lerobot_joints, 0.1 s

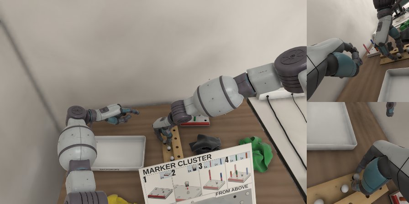R joints 98 17 -121 83 58 -36 54, 717 72 34, -11 -9 -99, 81 57 -14, 12, tips 21 36 153, 23 81 155, 8 54 93. L joints 55 26 -16 54 96 -77 -83, 824 250 121, 16 -47 -87, -27 83 -49, 0, tips 44 -96 117, 40 -136 150, 8 -50 80. Torso joints 531. Base. Camera 28 240 931, 73 -14 -66, -24 -97 -6
{"right_j1.pos": 97.6, "right_j2.pos": 17.0, "right_j3.pos": -120.7, "right_j4.pos": 82.9, "right_j5.pos": 57.9, "right_j6.pos": -35.7, "right_j7.pos": 54.0, "right_grip.pos": 10, "right_thumb_x.pos": 21.2, "right_thumb_y.pos": 35.6, "right_thumb_z.pos": 153.1, "right_index_x.pos": 23.2, "right_index_y.pos": 80.9, "right_index_z.pos": 154.8, "right_middle_x.pos": 8.3, "right_middle_y.pos": 54.3, "right_middle_z.pos": 92.7, "left_j1.pos": 54.6, "left_j2.pos": 26.0, "left_j3.pos": -15.9, "left_j4.pos": 54.1, "left_j5.pos": 95.5, "left_j6.pos": -76.6, "left_j7.pos": -83.1, "left_grip.pos": 0, "left_thumb_x.pos": 44.1, "left_thumb_y.pos": -95.5, "left_thumb_z.pos": 117.1, "left_index_x.pos": 39.8, "left_index_y.pos": -136.4, "left_index_z.pos": 149.5, "left_middle_x.pos": 7.7, "left_middle_y.pos": -50.0, "left_middle_z.pos": 80.1, "t1.pos": 531.4, "forward.pos": 0.0, "left.pos": 0.0, "turn_left.pos": 0.0}

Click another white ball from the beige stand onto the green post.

{"right_j1.pos": 97.6, "right_j2.pos": 17.0, "right_j3.pos": -120.7, "right_j4.pos": 82.9, "right_j5.pos": 58.0, "right_j6.pos": -35.7, "right_j7.pos": 54.0, "right_grip.pos": 5, "right_thumb_x.pos": 20.8, "right_thumb_y.pos": 39.0, "right_thumb_z.pos": 153.1, "right_index_x.pos": 23.3, "right_index_y.pos": 75.9, "right_index_z.pos": 154.8, "right_middle_x.pos": 8.3, "right_middle_y.pos": 54.3, "right_middle_z.pos": 92.5, "left_j1.pos": 54.6, "left_j2.pos": 26.0, "left_j3.pos": -15.9, "left_j4.pos": 54.1, "left_j5.pos": 95.5, "left_j6.pos": -76.6, "left_j7.pos": -83.1, "left_grip.pos": 0, "left_thumb_x.pos": 44.0, "left_thumb_y.pos": -95.4, "left_thumb_z.pos": 117.1, "left_index_x.pos": 39.7, "left_index_y.pos": -136.2, "left_index_z.pos": 149.6, "left_middle_x.pos": 7.7, "left_middle_y.pos": -50.0, "left_middle_z.pos": 80.0, "t1.pos": 531.4, "forward.pos": 0.0, "left.pos": 0.0, "turn_left.pos": 0.0}
